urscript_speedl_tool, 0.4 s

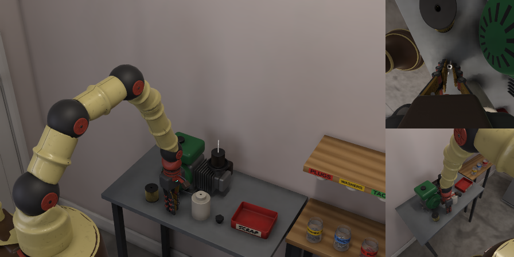R -90 1462 1560, -1 100 0, 72 1 70, 13. Camera 1483, -1 57 82, 100 1 0

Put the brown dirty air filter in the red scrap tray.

speedl(in_tool([0.000, 0.001, -0.001, 0.00, 0.00, 0.00]), a=5)
rq_move(143)
